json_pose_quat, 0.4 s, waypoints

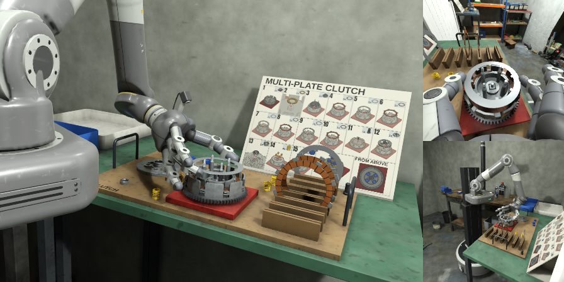R 488 46 98, 19 -91 -37, -98 -20 1, 114, tips 0 -71 176, 30 106 170, 0 66 178, -30 106 170. Camera -69 -545 360, 66 71 -25, 74 -66 7
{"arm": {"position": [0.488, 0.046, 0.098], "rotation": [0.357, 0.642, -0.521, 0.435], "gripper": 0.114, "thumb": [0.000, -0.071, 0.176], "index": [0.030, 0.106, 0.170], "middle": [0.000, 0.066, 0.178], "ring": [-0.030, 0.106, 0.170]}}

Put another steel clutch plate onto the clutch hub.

{"arm": {"position": [0.489, 0.046, 0.090], "rotation": [0.354, 0.643, -0.523, 0.434], "gripper": 0.099, "thumb": [0.000, -0.068, 0.176], "middle": [0.000, 0.061, 0.178]}}
